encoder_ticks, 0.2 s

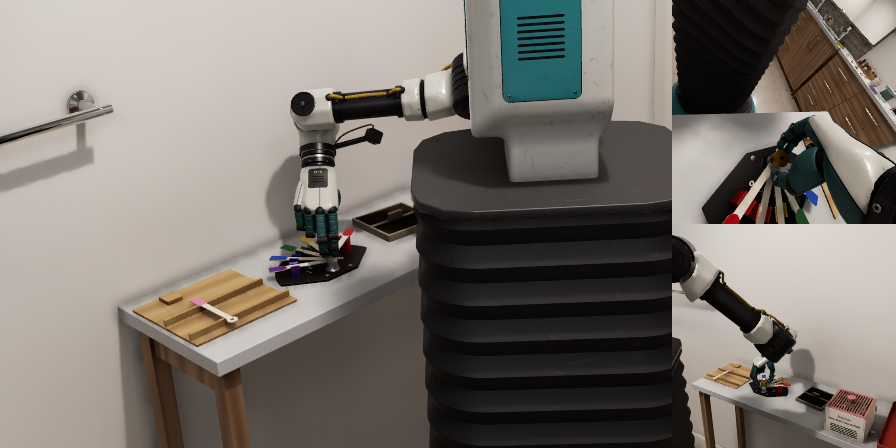R joints 2 45 82 82 -91 -99, 322 -415 52, 2 0 -100, -3 100 0, 31, tips 15 24 124, 24 70 125, 6 70 126, -10 40 66, -21 39 60. Torso joints 445. Base. Camera 80 1389 840, 12 -92 -38, -99 -9 -9
2068,2563,2986,2981,1015,926,31,15,24,124,24,70,125,6,70,126,-10,40,66,-21,39,60,445,0,0,2048

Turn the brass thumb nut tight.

2136,2514,2937,2902,886,805,31,14,23,124,23,70,125,6,70,126,-10,40,66,-21,39,59,445,0,0,2048
